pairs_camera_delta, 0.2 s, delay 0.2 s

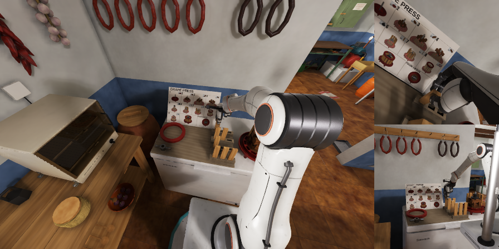R 231 -28 910, 0 69 72, 20 -71 67, 8, tips 22 51 176, 34 81 178, 9 82 177, -14 59 81, -31 59 73. Base. Head 12 46. Camera 1636, 0 -69 -72

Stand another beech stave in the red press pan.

position x=+1 y=-25 z=-27 rotation rx=-0.1 ry=+0.7 rz=+0.7 grip=-8 thumb thumb_x=+2 thumb_y=+17 thumb_z=-6 index index_x=-2 index_y=-9 index_z=-3 middle middle_x=-1 middle_y=-8 middle_z=-4 ring ring_x=+0 ring_y=+2 ring_z=-1 little little_x=+0 little_y=+1 little_z=-1 | head pan=-0.1 tilt=+0.0
